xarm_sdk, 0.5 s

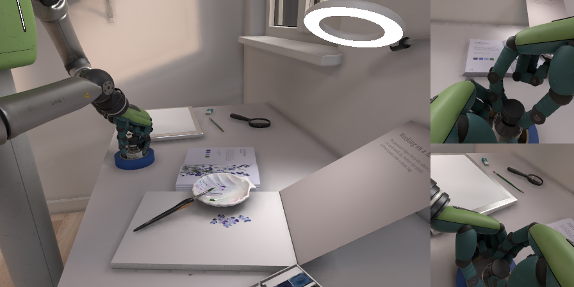R 354 104 72, -28 18 -94, 56 83 0, 22, tips 16 29 124, 23 65 125, 6 66 124, -10 40 61, -20 39 55. L 352 110 31, 25 -66 -71, -94 -34 0, 23, tips 16 -20 124, 15 -73 125, 6 -45 63, -10 -42 57, -22 -40 52. Camera 788 -635 385, -24 90 -37, 97 24 -3
right.set_servo_cartesian([353.5, 103.8, 71.8, -179.7, -19.5, 145.8])
right.set_gripper_position(196)
right.move_thumb(16.0, 28.5, 124.2)
right.move_index(23.3, 65.1, 124.7)
right.move_middle(6.1, 66.2, 124.4)
right.move_ring(-9.6, 40.0, 60.7)
right.move_little(-20.5, 39.3, 54.7)
left.set_servo_cartesian([352.2, 109.8, 31.4, -179.7, -45.1, -70.1])
left.set_gripper_position(208)
left.move_thumb(15.9, -20.2, 124.2)
left.move_index(15.3, -72.7, 125.2)
left.move_middle(6.5, -44.6, 63.5)
left.move_ring(-9.9, -42.0, 56.8)
left.move_little(-21.5, -40.3, 51.8)

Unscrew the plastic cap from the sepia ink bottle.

right.set_servo_cartesian([353.6, 104.0, 72.2, -179.8, -19.5, 151.0])
right.set_gripper_position(68)
right.move_thumb(14.9, 38.5, 121.2)
right.move_index(23.3, 62.6, 123.6)
right.move_middle(6.1, 60.7, 122.9)
right.move_ring(-9.5, 41.0, 57.5)
right.move_little(-20.7, 39.8, 52.2)
left.set_servo_cartesian([352.0, 109.6, 29.8, -179.8, -45.0, -70.1])
left.set_gripper_position(77)
left.move_thumb(15.5, -36.0, 121.1)
left.move_index(17.0, -57.0, 122.1)
left.move_middle(6.5, -45.4, 62.5)
left.move_ring(-9.9, -42.8, 55.9)
left.move_little(-21.5, -41.2, 50.9)
